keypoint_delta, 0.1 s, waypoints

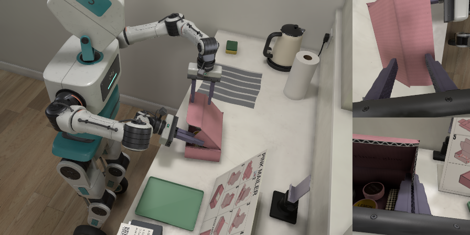R 146 1077 904, 95 27 -17, -19 5 -98, 2. L 145 971 1042, 0 100 -5, -99 0 14, 58. Base. Camera 1179, 3 72 69, 100 -4 0

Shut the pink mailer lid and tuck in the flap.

R502497500497506494499505503 L512541500495501495508500499
